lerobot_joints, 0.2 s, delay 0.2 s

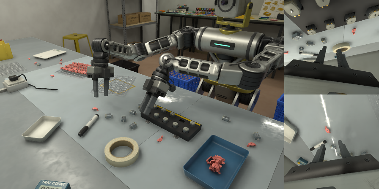R joints 72 33 -42 58 -118 95 102, 622 -299 80, 26 18 -95, -96 0 -27, 42. L joints 84 -1 -85 72 43 -81 47, 588 -69 76, 66 0 -75, 35 89 31, 34. Torso joints 242. Base. Camera 1046 352 486, -64 -60 -48, -68 73 -2
{"right_j1.pos": 72.2, "right_j2.pos": 33.4, "right_j3.pos": -42.1, "right_j4.pos": 58.4, "right_j5.pos": -117.7, "right_j6.pos": 94.6, "right_j7.pos": 101.9, "right_grip.pos": 39, "left_j1.pos": 84.3, "left_j2.pos": -0.7, "left_j3.pos": -84.5, "left_j4.pos": 72.4, "left_j5.pos": 43.2, "left_j6.pos": -81.5, "left_j7.pos": 46.9, "left_grip.pos": 31, "t1.pos": 241.7, "forward.pos": 0.0, "left.pos": 0.0, "turn_left.pos": 0.0}

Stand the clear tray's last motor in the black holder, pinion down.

{"right_j1.pos": 72.2, "right_j2.pos": 33.4, "right_j3.pos": -42.2, "right_j4.pos": 58.5, "right_j5.pos": -117.8, "right_j6.pos": 94.6, "right_j7.pos": 102.1, "right_grip.pos": 39, "left_j1.pos": 79.0, "left_j2.pos": -8.9, "left_j3.pos": -79.4, "left_j4.pos": 58.1, "left_j5.pos": 37.5, "left_j6.pos": -78.0, "left_j7.pos": 67.6, "left_grip.pos": 31, "t1.pos": 241.8, "forward.pos": -0.1, "left.pos": 0.0, "turn_left.pos": 0.0}
